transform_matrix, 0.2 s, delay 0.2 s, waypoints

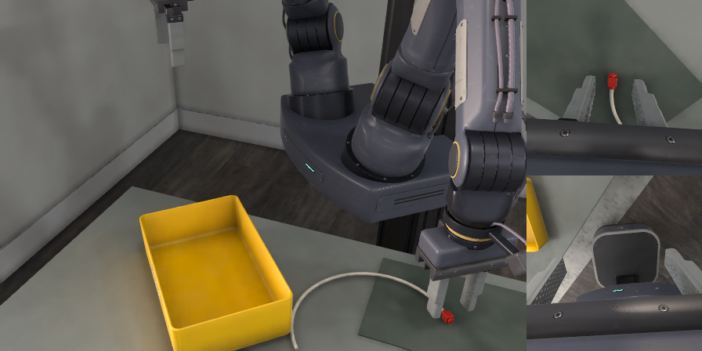R 440 43 268, 0 0 -100, 0 -100 0, 110. L 176 528 38, 0 0 -100, 100 -8 0, 40. Camera 600 947 581, -29 -79 -53, -94 34 0
right matrix: 1.000 0.000 0.002 0.440 0.000 -1.000 0.002 0.043 0.002 -0.002 -1.000 0.268; gripper: 0.110
left matrix: 0.084 0.996 0.000 0.176 0.996 -0.084 0.000 0.528 0.000 0.000 -1.000 0.038; gripper: 0.040

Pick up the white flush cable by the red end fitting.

right matrix: 1.000 0.000 0.001 0.440 0.000 -1.000 0.001 0.043 0.001 -0.001 -1.000 0.268
left matrix: 0.087 0.996 -0.001 0.174 0.996 -0.087 0.001 0.525 0.001 -0.001 -1.000 0.030
